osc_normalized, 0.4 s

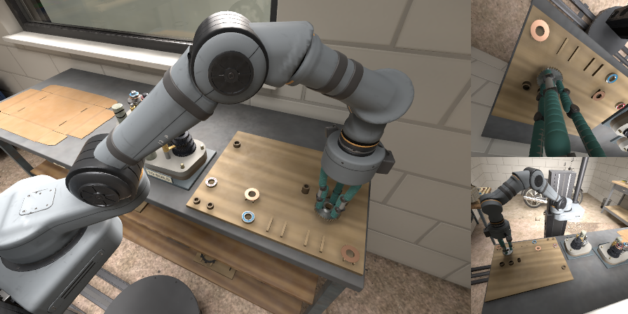R 401 -497 68, 0 0 -100, -96 28 0, 28. Base. Camera 26 -444 557, 63 33 -70, 43 -90 -4

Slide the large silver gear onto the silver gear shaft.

[0.049, 0.535, 0.168, 0.000, 0.000, 0.000, 0.70, 0.000, 0.000, 0.000]
